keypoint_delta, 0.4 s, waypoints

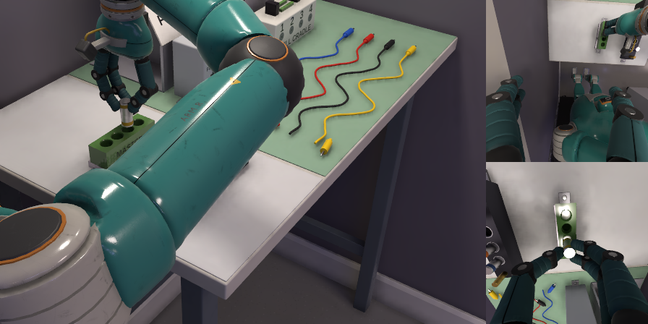R -160 517 857, -4 100 4, -83 -5 55, 7, tips 0 -12 145, 12 14 146, -12 11 146. L -373 245 846, 0 100 0, 83 0 -55, 126, tips 0 75 145, 12 -74 147, -12 -74 147. Camera 612, 2 59 81, 100 -3 0

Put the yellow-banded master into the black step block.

R550476454493500504505501496t500513494i500488495m500491496 L500500500
